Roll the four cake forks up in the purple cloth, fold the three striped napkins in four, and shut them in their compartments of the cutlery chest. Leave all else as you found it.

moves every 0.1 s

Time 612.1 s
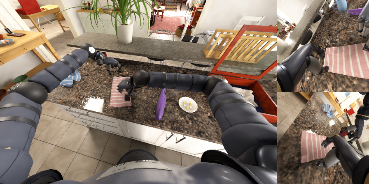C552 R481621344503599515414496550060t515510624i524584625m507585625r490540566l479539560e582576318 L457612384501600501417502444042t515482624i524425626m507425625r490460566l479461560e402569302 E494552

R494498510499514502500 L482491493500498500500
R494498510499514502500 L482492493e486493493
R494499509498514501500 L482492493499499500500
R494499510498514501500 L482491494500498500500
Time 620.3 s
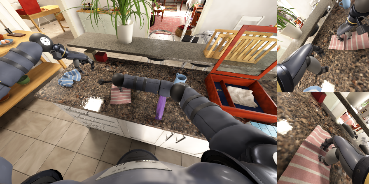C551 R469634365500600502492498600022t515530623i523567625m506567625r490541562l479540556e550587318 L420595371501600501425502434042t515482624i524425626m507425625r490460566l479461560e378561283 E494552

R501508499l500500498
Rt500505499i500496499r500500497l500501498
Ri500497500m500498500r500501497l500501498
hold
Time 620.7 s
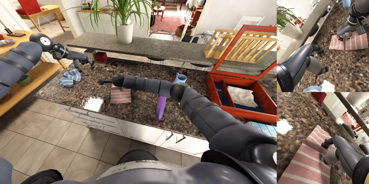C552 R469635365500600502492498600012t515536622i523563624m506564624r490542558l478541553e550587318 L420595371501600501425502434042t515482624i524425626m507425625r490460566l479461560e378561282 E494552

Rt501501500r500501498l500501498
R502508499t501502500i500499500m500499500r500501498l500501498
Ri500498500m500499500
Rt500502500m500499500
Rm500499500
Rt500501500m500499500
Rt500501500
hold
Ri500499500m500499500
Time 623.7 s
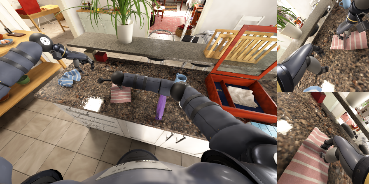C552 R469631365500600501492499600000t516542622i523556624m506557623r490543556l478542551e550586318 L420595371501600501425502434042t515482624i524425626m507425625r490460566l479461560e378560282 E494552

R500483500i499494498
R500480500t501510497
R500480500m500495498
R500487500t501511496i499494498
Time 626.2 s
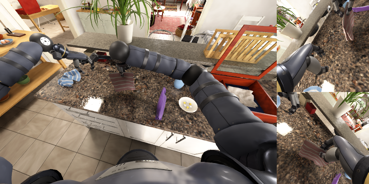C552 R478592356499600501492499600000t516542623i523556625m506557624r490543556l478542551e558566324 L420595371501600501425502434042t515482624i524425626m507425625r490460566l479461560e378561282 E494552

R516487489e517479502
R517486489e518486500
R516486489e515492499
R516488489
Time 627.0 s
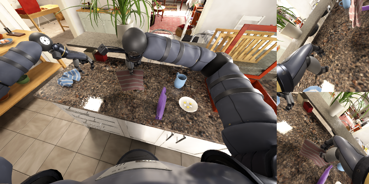C552 R492580347500600501491499600000t516542623i523556625m506557624r490543556l478542551e572555324 L420595371502600501425502434042t515482624i524425626m507425625r490460566l479461560e378561282 E494552

R513489491e515482497
R509493493e511488497 Le500502499
R504496497e505491498
hold
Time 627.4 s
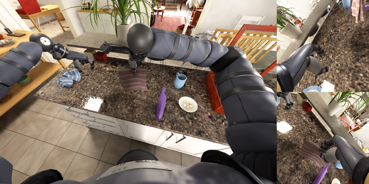C552 R495577344500600501491499600000t516542623i523556625m506557624r490543556l478542551e577548323 L420594371501600501425502434042t515482624i524425626m507425625r490460566l479461560e378560282 E494552

hold
hold
R501500499
hold
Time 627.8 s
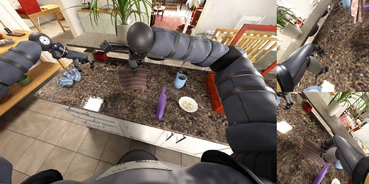C552 R495577344500600500491500600000t516542623i523556625m506557624r490543556l478542551e577547323 L420594371501600501425502434042t515482624i524425626m507425625r490460566l479461560e378560282 E494552

hold
hold
hold
hold
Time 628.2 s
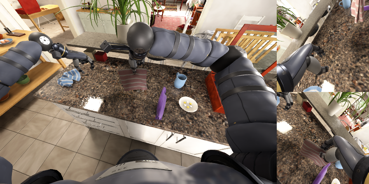C552 R495577344500600500491500600000t516542623i523556625m506557624r490543556l478542551e577547322 L420594371501600501425502434042t515482624i524425626m507425625r490460566l479461560e378560282 E494552

hold
hold
hold
hold
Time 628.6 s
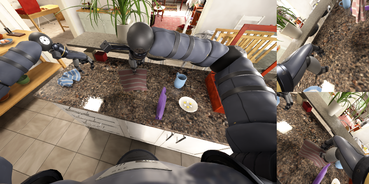C552 R495577344500600500491500600000t516542623i523556625m506557624r490543556l478542551e577547322 L420594371501600501425502434042t515482624i524425626m507425625r490460566l479461560e378560282 E494552

hold
hold
hold
hold
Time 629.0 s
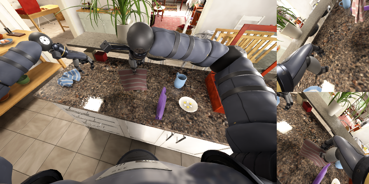C552 R495577344500600500491500600000t516542623i523556625m506557624r490543556l478542551e577547322 L420594371501600501425502434042t515482624i524425626m507425625r490460566l479461560e378560282 E494552

hold
hold
hold
hold
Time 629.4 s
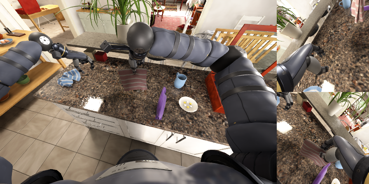C552 R495577344500600500491500600000t516542623i523556625m506557624r490543556l478542551e577547322 L420594371501600501425502434042t515482624i524425626m507425625r490460566l479461560e378560282 E494552

hold
hold
hold
hold
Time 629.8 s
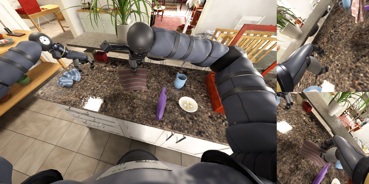C552 R495577344500600500491500600000t516542623i523556625m506557624r490543556l478542551e577547322 L420594371501600501425502434042t515482624i524425626m507425625r490460566l479461560e378560282 E494552

hold
hold
hold
hold
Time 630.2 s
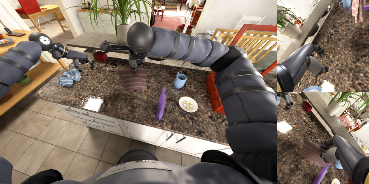C552 R495577344500600500491500600000t516542623i523556625m506557624r490543556l478542551e577547322 L420594371501600501425502434042t515482624i524425626m507425625r490460566l479461560e378560282 E494552

hold
hold
hold
hold
R500500500500499500500
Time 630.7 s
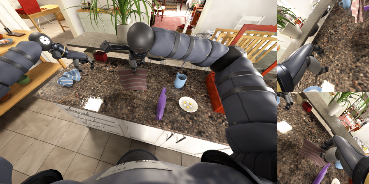C552 R495577344500600500491500600000t516542623i523556625m506557624r490543556l478542551e577547322 L420594371501600501425502434042t515482624i524425626m507425625r490460566l479461560e378560282 E494552

R500500500500497500500
R500499500500495501500
R500499500500492501500
R501500500501490500500
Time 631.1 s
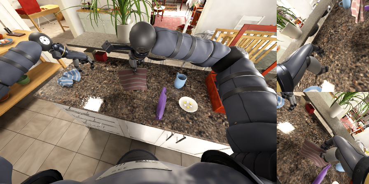C552 R495577345499600500483500599000t516542623i523556625m506557624r490543556l478542551e579548322 L420594371501600501425502434042t515482624i524425626m507425625r490460566l479461560e378560282 E494552

R501500500501488500500
R500500500500488500500
R500500500500489500500
R500500499500489500500
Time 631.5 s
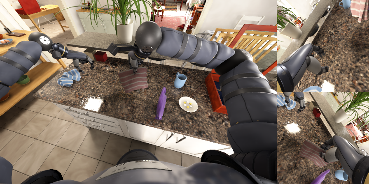C552 R495577345500600501466499594000t516542623i523556625m506557624r490543556l478542551e583550321 L420594371501600501425502434042t515482624i524425626m507425625r490460566l479461560e378560282 E494552

R500500499500488500500
R500500500500488501500
R501500500500488501500
R501500500500489500500
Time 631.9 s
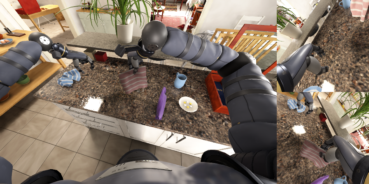C552 R495577344499600501450499587000t516542623i523556625m506557624r490543556l478542551e586552320 L420594371501600501425502434042t515482624i524425626m507425625r490460566l479461560e378560282 E494552

R500499500500489500500
R500499500500488500500
R500500500500488500500
R500500499500489501500e507501497
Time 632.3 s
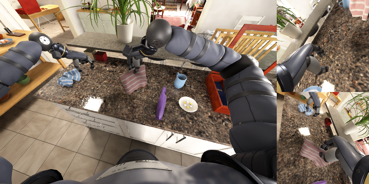C552 R495577344499600501436499576000t516542623i523556625m506557624r490543556l478542551e589553319 L420594371501600501425502434042t515482624i524425626m507425625r490460566l479461560e378560282 E494552

R500500499500491501500
R500500500500494500500
R500500500500497500500
hold
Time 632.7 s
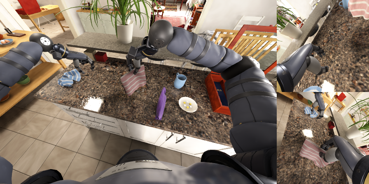C552 R495577344499600501428499570000t516542623i523557625m506557624r490543556l478542551e590554318 L420595371501600501425502434042t515482624i524425626m507425625r490460566l479461560e378561282 E494552

hold
hold
hold
hold
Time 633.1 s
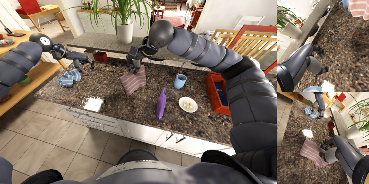C552 R495577344499600501428499570000t516542623i523557625m506557624r490543556l478542551e590554318 L420595371501600501425502434042t515482624i524425626m507425625r490460566l479461560e378561282 E494552

hold
hold
hold
hold
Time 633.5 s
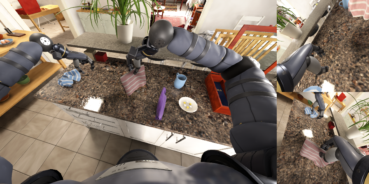C552 R495577344499600501428499570000t516542623i523557625m506557624r490543556l478542551e590554318 L420595371501600501425502434042t515482624i524425626m507425625r490460566l479461560e378561282 E494552

hold
R502499501500503500500
R503499501500508500500
R504498501500513500500
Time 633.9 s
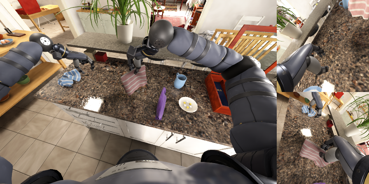C552 R496577345499600501434499575000t516542623i523557625m506557624r490543556l478542551e590554318 L420595371501600501425502434042t515482624i524425626m507425625r490460566l479461560e378561282 E494552

R505498502500516500500
R506498503500517499500
R506498503500518499500
R506497502500518500500
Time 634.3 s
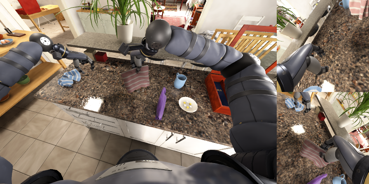C552 R499576346499600501456499590000t516542623i523557625m506557624r490543556l478542551e588552319 L420595371501600501425502434042t515482624i524425626m507425625r490460566l479461560e378561282 E494552

R506497502500517500500
R506498502500517499500
R506498503500518499500
R505498503500518500500
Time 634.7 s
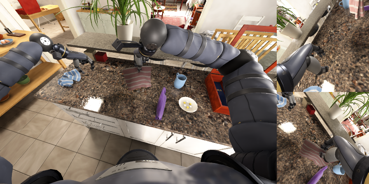C552 R501575347500600501481499598000t516542623i523556625m506557624r490543556l478542551e585549320 L420595371501600501425502434042t515482624i524425626m507425625r490460566l479461560e378561282 E494552

R505497503500518500500e492492503
R506498502500518500500e494484501
R506498502500517499500e495479500
R506497502500517499500e493480500
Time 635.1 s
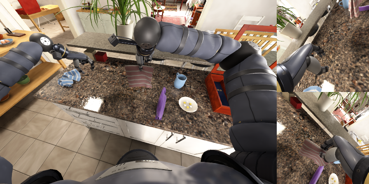C552 R504574348500600501508499600000t516542623i523556625m506557624r490543556l478542551e582544320 L420595371501600501425502434042t515482624i524425626m507425625r490460566l479461560e378561282 E494552

R506496503500518500500e491480500
R506498503500518500500e492480499
R506498502500517500500e492479498
R506498502500518500500e491480498
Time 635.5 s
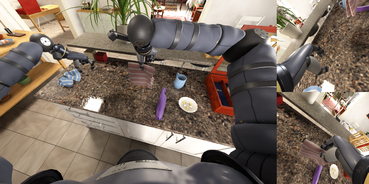C552 R507574349500600501534499594000t515542623i523556625m506557624r490543556l478542551e579535320 L420595371501600501425502434042t515482624i524425626m507425625r490460566l479461560e378561282 E494552

R506497503500518500500e490479497
R506497503499518499500e490481497
R506497503499517499500e490482497
R505498502500517500500e490483497
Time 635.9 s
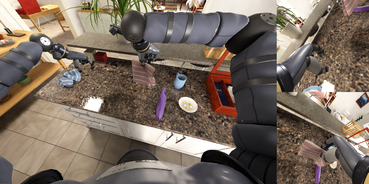C552 R509573351501600500558499582000t515542623i523556625m506557624r490543556l478542551e575527319 L420595371501600501425502434042t515482624i524425626m507425625r490460566l479461560e378561282 E494552

R506498502500518500500e490483496
R506497502500518500500e490483495
R506497503500517500500e489484495
R505497503500517500500e489485495
